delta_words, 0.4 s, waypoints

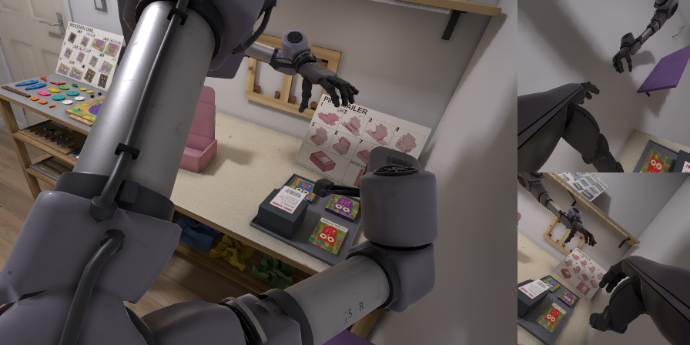R 231 306 425, 20 86 46, 35 -50 79, 47, tips 15 15 124, 23 77 125, 5 78 125, -11 40 66, -27 38 59. L 205 315 777, 25 88 -41, -42 48 77, 96, tips 15 36 108, 29 -129 108, 5 -131 108, -19 -130 105, -45 -123 84. Base. Camera 676, 7 56 82, 99 -12 0

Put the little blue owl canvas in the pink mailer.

R right 0t500500500i500499500m500499500r500500499l500500500 L right 12 down 42 away 45 tipaway 6 cw 14 tipright 1t500484512i498518513m500518514r502516513l503514514 B500500500
